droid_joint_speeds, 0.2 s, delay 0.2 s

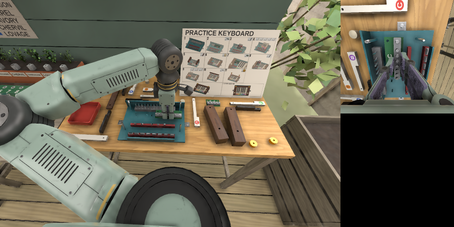R joints -71 101 75 130 72 94 31, 577 25 62, 0 -1 -100, -100 2 0, 15. Torso joints 573. Base. Camera 231 3 496, 62 2 -78, 4 -100 0

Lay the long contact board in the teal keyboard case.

[-0.03, -0.02, 0.02, 0.01, 0.02, -0.01, 0.03, 1.00, 0.000, 0.000, 0.000, 0.00]
